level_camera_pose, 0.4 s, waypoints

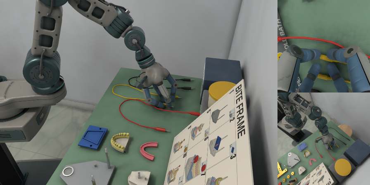R 90 582 680, 42 88 -21, -25 33 91, 25, tips 0 -22 157, 22 0 157, 0 22 157, -22 0 157. Base. Camera 607, -1 62 78, 100 2 0
R523645420542588479475533591025t500500500i500500500m500500500r500500500 B500500500

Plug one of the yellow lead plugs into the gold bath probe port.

R523645420543588479476534591022t500496500i493500500m500493500r504500500
